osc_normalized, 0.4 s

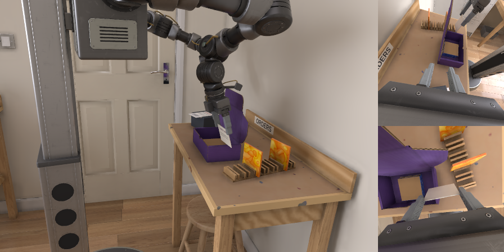R 431 -97 950, 29 -3 -96, -7 -100 1, 84. L 574 239 1009, -13 -75 -65, -99 17 0, 35. Base. Camera -64 -917 1260, 38 87 -31, 92 -39 4

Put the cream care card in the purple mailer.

[0.099, 0.540, -0.022, -0.008, -0.309, -0.102, -0.49, 0.000, 0.000, 0.000, 0.000, 0.000, 0.000, 0.37, 0.000, 0.000, 0.000]
